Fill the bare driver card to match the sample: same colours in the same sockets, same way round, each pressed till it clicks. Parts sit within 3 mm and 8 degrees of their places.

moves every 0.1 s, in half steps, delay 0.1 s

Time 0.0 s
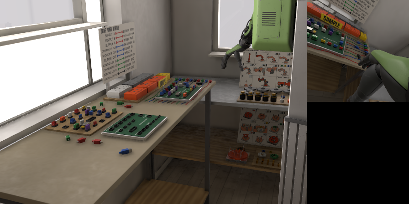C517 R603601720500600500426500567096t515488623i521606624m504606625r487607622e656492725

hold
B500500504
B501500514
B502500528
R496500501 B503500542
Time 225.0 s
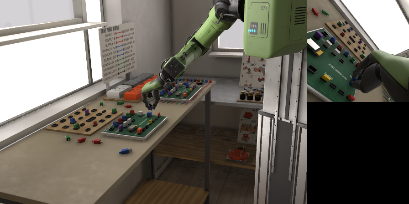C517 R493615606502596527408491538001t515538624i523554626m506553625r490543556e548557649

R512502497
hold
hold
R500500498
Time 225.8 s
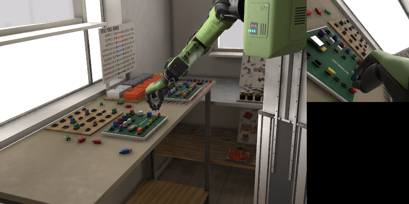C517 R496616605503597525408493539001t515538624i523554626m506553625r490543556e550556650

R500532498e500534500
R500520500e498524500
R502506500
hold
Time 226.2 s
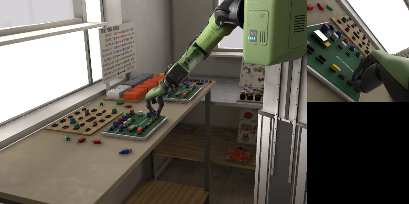C517 R496622605503597525408493539001t515538624i523554626m506553625r490543556e550563649

hold
hold
R498504500498486500500
R498508500498472500500
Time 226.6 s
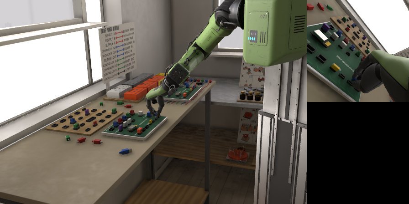C517 R496622605503597525408493539001t515538624i523554626m506553625r490543556e550562650

R500510500498476498500
R502512500498490498500
hold
R500506500
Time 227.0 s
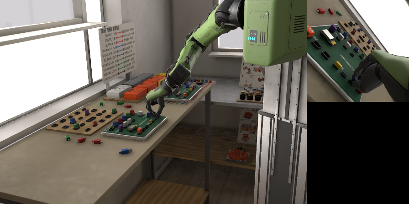C517 R496623605500597523404494526000t515538624i523554626m506552625r490543556e547554653

hold
hold
R498508502t502519492i499491496m499491495r500501500
R497512503500500498500t503521492i498490496m499490495
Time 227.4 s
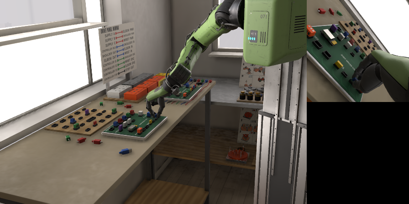C517 R496624605500597523403494526000t515538624i523554625m506552625r490543556e547555653

R496516501
R494518501t503521492
R495514503498502498500
hold
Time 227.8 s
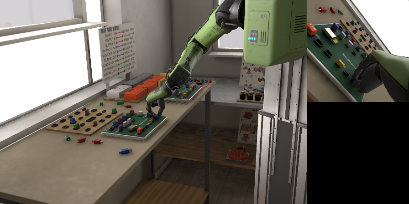C517 R496625605501597523403495525000t514538624i523554625m506552625r490543556e549557653

hold
R497506503t502516494i499492497m500492496
R498502502500500500500t501505498i500497499m500497499
R498498502t500499500i500501500m500501500
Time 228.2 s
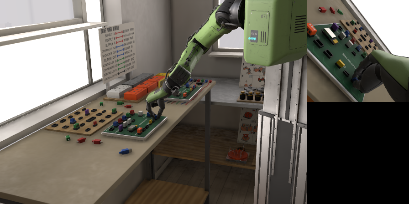C517 R496625605501597522404495526000t514538624i523554625m506553625r490543556e549557653

R498490500502500502500t500498500i500502500m500502500
R498478500507498503500t500497500i500503500m500503500
R492468502513498503500t499497500i499504500m499504500
R473470508515500505500t500491500i500510500m500511500r500498504
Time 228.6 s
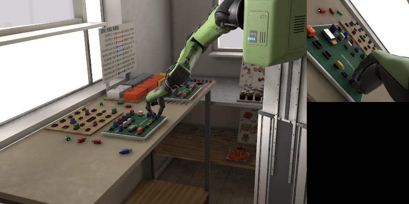C517 R496623605500597524403494525006t515534624i523556625m506555625r490543556e547555653

R448476516518502506500t500493500m500510500r500497506
R421488524518504506500t501496500r500497507
R406496529517508504500r500499505
R399498533515510503500r500500504
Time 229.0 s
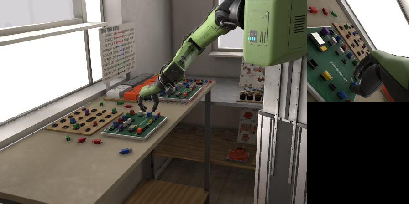C517 R486618608497593535404488525023t515527624i523565625m506565625r490540562e543558650

R397498536515510501500
R398498537512510499500
R396498538510512498500
R396498538507512494500
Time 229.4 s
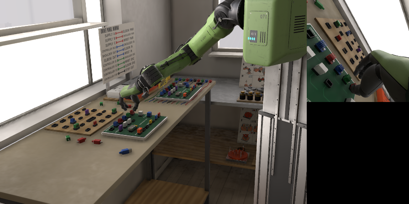C517 R465618615500589545406485531023t515527624i523566626m506566625r490540566e537567642

R400498537505512493500
R404498538500512492500
R410498537498510492500
R416498535496506493500
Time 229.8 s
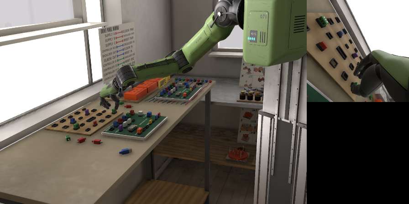C517 R445618623510588547408490539023t515527624i523566626m506566625r490540566e526572629

R420498535493504495500
R423498532491502498500
R427498531492498500500
R436498527492496502500
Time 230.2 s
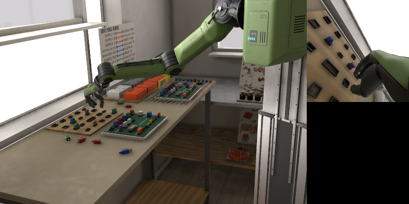C517 R428618630517589542410496543023t515527624i523566626m506566625r490540566e514571618

R448502522491496504500
R465510516493496504500
R479518509494496501500
R491518504496498499500
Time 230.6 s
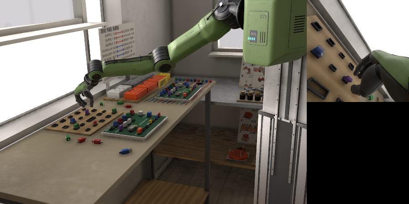C517 R417619634515592537409498541023t515527624i523566626m506566625r490540566e506565611

R496512501
hold
hold
hold
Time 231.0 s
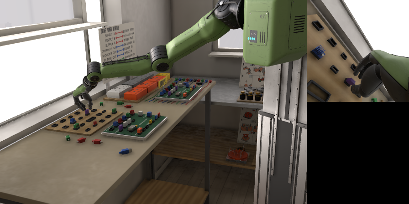C517 R416622634515592535408500540023t515527624i523566626m506566625r490540566e504564608

R502516500502494500500t500503500i500495500m500496500
R502530498503488497500t500504500m500495500
R502526498502490498500t500504500i500494500m500495500
Rt500503500i500494500m500495500
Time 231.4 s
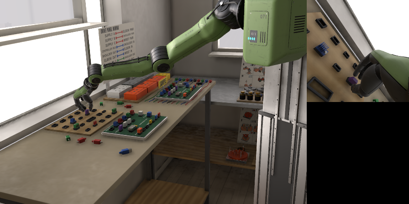C517 R416625634515592537407500536018t515530624i523562626m506563625r490540566e504565608

Rt500503500i500494500m500495500
Rt500503500i500494500m500495500
R500494498t500504500i500494500m500495500
R500490498502500500500t500504500i500499499m500495500
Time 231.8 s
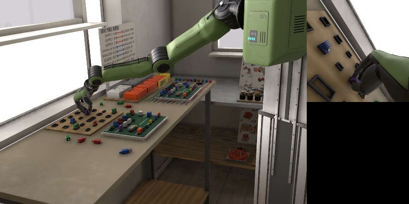C517 R416626634514592537406500535008t515533624i524556626m506557625r490540566e504565608

R502484500t500502499i499496498m500499499
R502480500502500502500t501509497i499493497m500497497r500500499
R502472500502502502500t501515495i498491497m500494496r500500497
R505468497504502501500t502517494i498491497m500493496
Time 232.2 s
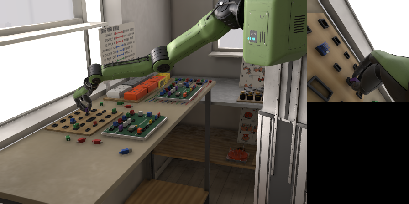C517 R416623634514591538406500535006t515534624i524554625m506555625r490540566e505565609

R516466490506504499500t502517494m499493497r500500497
R532470478507506496500i498491497m499492497r500500497
R554478465507508494500
R571488453506508492500r500500497
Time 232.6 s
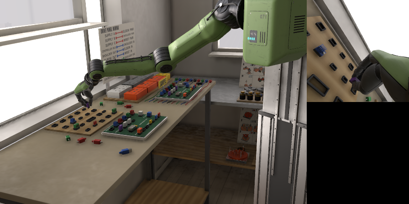C517 R419617632515590541407499537004t515535624i524554626m506555625r490540562e508567613

R582494447506506492500
R586494446505504497500r500501497
R590494447504502499500
R592494446502500502500
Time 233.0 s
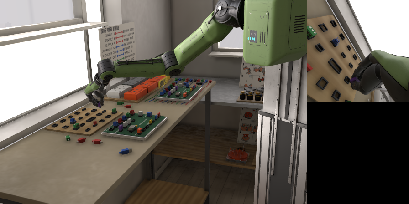C517 R435615622520587545409500541004t515535624i524553626m506555625r490541558e517572619

R594494444499498504500r500501499
R594494444495498507500
R589494447493500506500
R580496453493500504500
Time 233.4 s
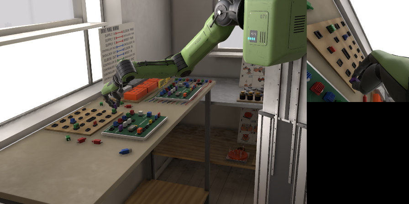C517 R454613611516588545408496540004t515535624i524553626m506555625r490542557e527575626

R565498461493500504500
R551498470492500502500
R534500478494500501500
R521500485496500501500
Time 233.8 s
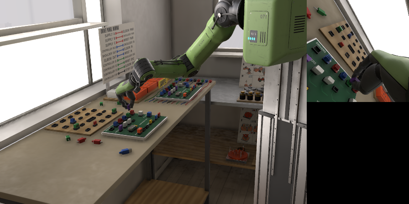C517 R468612603512591541408495539004t515535624i524553626m506555625r490542556e534577630

R510500492
hold
hold
hold
